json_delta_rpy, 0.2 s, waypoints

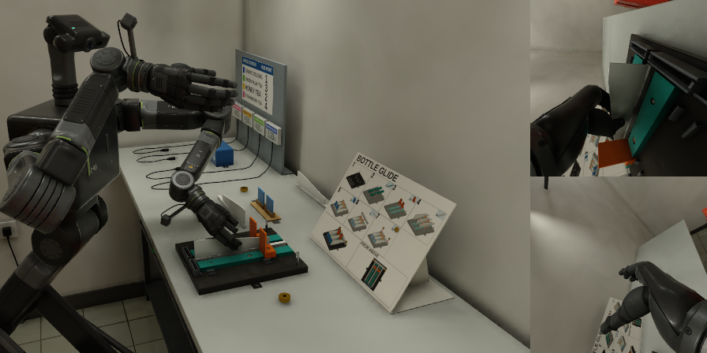R 468 -246 547, 83 54 -11, 54 -84 -8, 96, tips 15 -12 123, 21 106 124, 4 106 125, -13 107 122, -28 104 102. L 453 -14 57, 69 21 -70, -39 92 -11, 0, tips 13 -42 124, 22 -53 125, 6 -52 126, -10 -43 56, -22 -42 51. Base. Camera 688 -1245 721, -12 93 -35, 99 13 2

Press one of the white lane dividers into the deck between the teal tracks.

{"right": {"position": {"x": 0.8, "y": 0.0, "z": 0.0}, "rotation": {"roll": 0.0, "pitch": 0.1, "yaw": 0.0}}, "left": {"position": {"x": -0.5, "y": 2.0, "z": -10.6}, "rotation": {"roll": 0.2, "pitch": 1.0, "yaw": 0.1}, "thumb": {"thumb_x": 7.9, "thumb_y": -40.0, "thumb_z": -25.0}, "index": {"index_x": -3.2, "index_y": 19.0, "index_z": -9.5}, "middle": {"middle_x": -1.9, "middle_y": 21.5, "middle_z": -13.5}, "ring": {"ring_x": -0.1, "ring_y": -0.3, "ring_z": -0.2}, "little": {"little_x": 0.4, "little_y": 0.0, "little_z": 0.0}}, "base": {"forward": -0.1, "left": 0.0, "turn_left": 0.0}}
